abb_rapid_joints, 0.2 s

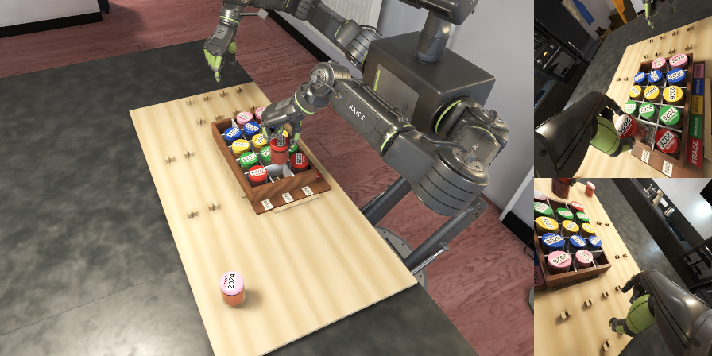R joints 136 85 -117 104 109 -72 -16, 426 -387 147, 0 0 -100, 81 58 0, 35, tips 15 12 124, 15 81 125, 6 44 74, -10 40 66, -21 39 60. L joints 111 33 -87 113 88 -67 42, 421 1 165, 0 0 -100, -71 70 0, 26, tips 15 -19 124, 15 -74 125, 7 -45 62, -10 -42 56, -22 -41 51. Torso joints 375. Base. Camera 741 654 759, -29 -65 -70, -92 40 0
T_ROB_R: MoveAbsJ [136.2,84.5,-116.6,103.9,108.7,-72.2,-15.9], vmax, fine, tool0;
T_ROB_R: g_MoveTo 35.2;
T_ROB_R: Set_thumb [15.0,12.4,124.3];
T_ROB_R: Set_index [15.3,81.4,125.3];
T_ROB_R: Set_middle [6.4,43.9,74.0];
T_ROB_R: Set_ring [-10.2,39.9,66.1];
T_ROB_R: Set_little [-21.2,39.4,59.5];
T_ROB_L: MoveAbsJ [110.9,32.5,-86.8,113.5,88.1,-67.1,41.6], vmax, fine, tool0;
T_ROB_L: g_MoveTo 25.9;
T_ROB_L: Set_thumb [15.2,-18.7,124.3];
T_ROB_L: Set_index [15.0,-73.8,125.2];
T_ROB_L: Set_middle [6.5,-45.3,62.4];
T_ROB_L: Set_ring [-10.0,-42.2,56.4];
T_ROB_L: Set_little [-21.6,-41.4,51.2];
Set_torso [374.9];
Set_base [0.0,0.0,0.0];

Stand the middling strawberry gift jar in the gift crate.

T_ROB_R: Set_thumb [15.1,11.8,124.3];
T_ROB_R: Set_middle [6.4,43.8,73.3];
T_ROB_R: Set_ring [-10.4,40.6,65.4];
T_ROB_R: Set_little [-20.8,39.4,59.6];
T_ROB_L: MoveAbsJ [110.1,32.4,-87.2,114.3,86.9,-66.5,42.6], vmax, fine, tool0;
T_ROB_L: g_MoveTo 10.6;
T_ROB_L: Set_thumb [16.7,-36.3,121.1];
T_ROB_L: Set_index [17.4,-57.1,122.1];
T_ROB_L: Set_middle [6.5,-44.5,62.9];
T_ROB_L: Set_ring [-10.5,-41.7,56.8];
T_ROB_L: Set_little [-20.9,-40.6,51.8];
Set_base [-0.1,0.1,0.0];
